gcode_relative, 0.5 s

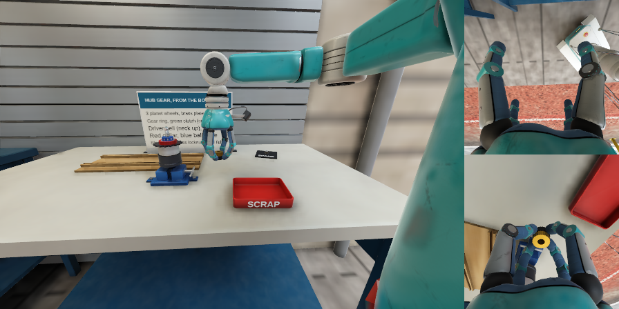R 461 -339 76, 0 0 -100, -39 92 0, 22, tips 0 -19 122, 18 0 123, 0 17 122, -18 0 123. L 471 249 130, 0 0 -100, 0 -100 0, 126, tips 0 73 123, 73 0 123, 0 -73 123, -73 0 123. Base. Head -46 18. Camera 142 -67 216, 66 -68 -32, -72 -70 0

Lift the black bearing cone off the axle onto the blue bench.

T1 G91 G1 X-0.8 Y-0.4 Z-47.4 A0.0 B0.2 C-18.1 S7.4
